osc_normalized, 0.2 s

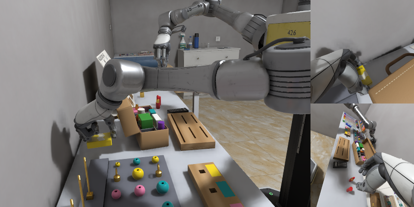R 504 -311 203, 0 0 -100, 50 86 0, 30, tips 15 27 134, 25 74 135, 7 74 135, -11 43 71. L 786 120 67, -12 -39 -91, -99 7 10, 44, tips 12 -9 134, 16 -91 135, 7 -47 69, -11 -45 61. Base. Camera 698 730 354, -13 -94 -31, -99 15 -3

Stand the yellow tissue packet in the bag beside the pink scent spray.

[0.000, 0.000, 0.000, 0.000, 0.000, 0.000, 0.42, 0.000, 0.000, 0.000, 0.000, 0.000, 0.000, 0.000, 0.000, 0.000, 0.000, 0.000, 0.000, 0.011, 0.044, 0.104, 0.000, 0.000, 0.000, 0.43, -0.004, 0.007, -0.005, 0.000, 0.000, 0.000, 0.000, 0.000, -0.006, 0.000, -0.011, -0.001, 0.000, 0.000, 0.000]
